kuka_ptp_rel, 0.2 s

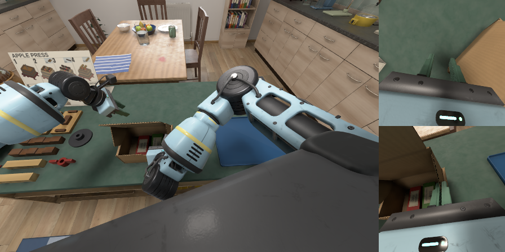R joints 111 1 -120 116 29 -112 136, 454 -25 131, 85 -22 -48, -26 -97 0, 3. L joints 106 33 -83 81 83 -62 -30, 645 125 166, 28 -36 -89, -94 -26 -20, 38. Torso joints 401. Base. Head -19 54. Camera 185 -24 576, 56 -19 -81, -32 -95 0

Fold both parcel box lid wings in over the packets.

R: GRIP(4.2)
L: PTP_REL {A1 0.28, A2 -6.08, A3 -1.34, A4 -7.58, A5 4.79, A6 -1.94, A7 -9.87}
